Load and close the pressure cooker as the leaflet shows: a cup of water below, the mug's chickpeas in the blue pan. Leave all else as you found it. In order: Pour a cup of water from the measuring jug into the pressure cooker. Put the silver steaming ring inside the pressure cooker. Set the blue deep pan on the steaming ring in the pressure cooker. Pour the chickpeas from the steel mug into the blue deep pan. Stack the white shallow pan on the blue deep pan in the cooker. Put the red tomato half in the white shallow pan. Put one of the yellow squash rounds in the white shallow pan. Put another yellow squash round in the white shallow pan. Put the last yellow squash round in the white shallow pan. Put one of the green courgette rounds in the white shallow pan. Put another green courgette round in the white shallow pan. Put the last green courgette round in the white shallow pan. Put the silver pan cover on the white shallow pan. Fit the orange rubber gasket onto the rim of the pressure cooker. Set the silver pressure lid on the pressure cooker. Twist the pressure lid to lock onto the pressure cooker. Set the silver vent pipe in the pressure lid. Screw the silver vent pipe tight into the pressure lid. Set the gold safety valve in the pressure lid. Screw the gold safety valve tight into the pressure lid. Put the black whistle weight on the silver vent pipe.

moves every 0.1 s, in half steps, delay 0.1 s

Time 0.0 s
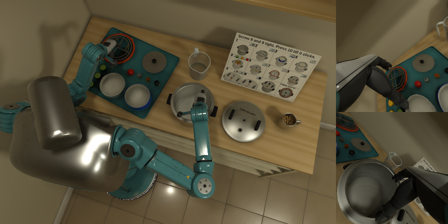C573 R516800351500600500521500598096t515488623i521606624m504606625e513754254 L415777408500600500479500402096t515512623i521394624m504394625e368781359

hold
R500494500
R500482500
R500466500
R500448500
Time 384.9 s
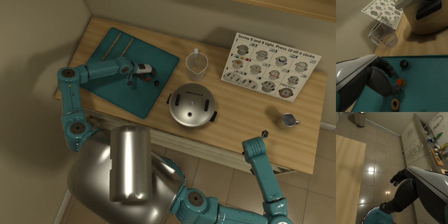C573 R571789282484595525553530421066t515507624i521588625m504588625e576742220 L447838407500600500409500460035t516478624i523429625m506428625e373754365

L500528500
L500516500
hold
hold
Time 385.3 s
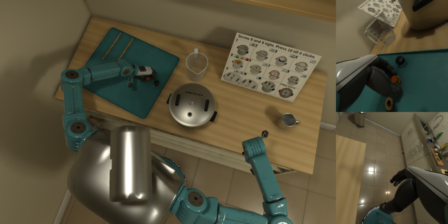C573 R571789282484595525553530421066t515507624i521588625m504588625e576742220 L447842408500600500409500460035t516478624i523429625m506428625e374757364

hold
Lt499496500i500504500m500504500
hold
Li500504500m500504500
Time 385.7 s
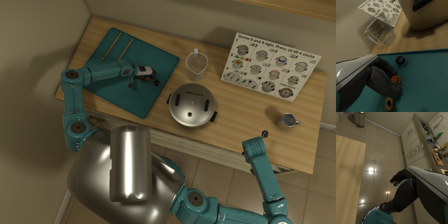C573 R571789282484595525553530421066t515507624i521588625m504588625e576742220 L447842407500600500409500460031t515476624i523430625m506430625e374757364

Lt500497500i500504500m500504500
Lt500497500i500504500m500504500
Li500504500m500504500
Lt500497500i500504500m500504500
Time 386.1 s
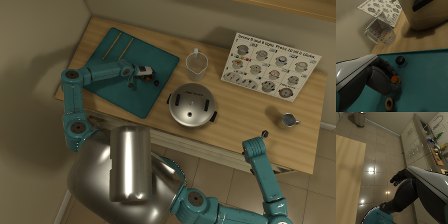C573 R571789282484595525553530421066t515507624i521588625m504588625e576742220 L447842407500600500409500460022t515472624i523436625m506436625e374757364

Lt500497500i500504500m500504500
Lt500497500i500504500m500504500
Lt500501500i500499500m500504500
Lt500499500i500501500m500499500
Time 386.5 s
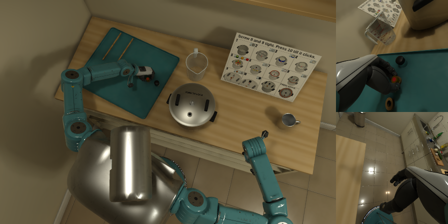C573 R571789282484595525553530421066t515507624i521588625m504588625e576742220 L447842408500600500409500460018t515471624i524438626m506439625e374756365

Lt501494499i500503499m500502499
Lt501487497i499506498m500504498
Lt501489497
Lt501490497i499506498m500506498
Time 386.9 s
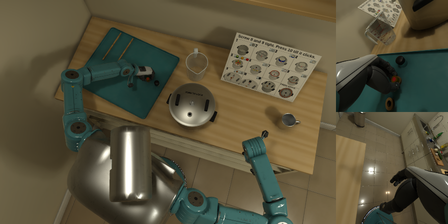C573 R571789282484595525553530421066t515507624i521588625m504588625e576742220 L447842408500600500409500460016t515469624i524438625m506439625e374757365

Li499507498
hold
Lt501490497
hold
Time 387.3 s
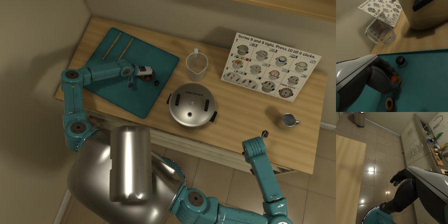C573 R571789282484595525553530421066t515507624i521588625m504588625e576742220 L447842408500600500409500459015t515469624i524439625m506439625e374757365

hold
L501494498
L501484498
L500466500
